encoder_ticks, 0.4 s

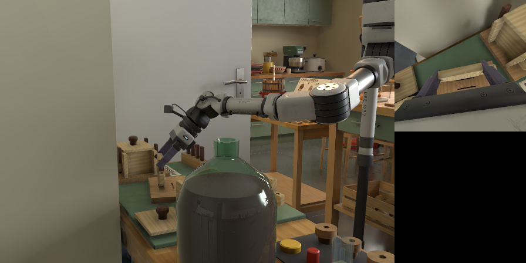R joints -26 74 93 91 142 61 -59, 890 -236 114, 65 -20 -73, -29 -96 0, 89. Torso joints 646. Base. Camera 1323 931 432, -43 -89 -18, -90 43 -1
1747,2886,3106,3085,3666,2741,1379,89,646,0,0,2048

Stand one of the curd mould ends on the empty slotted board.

1747,2877,3109,3085,3681,2738,1367,81,646,0,0,2048
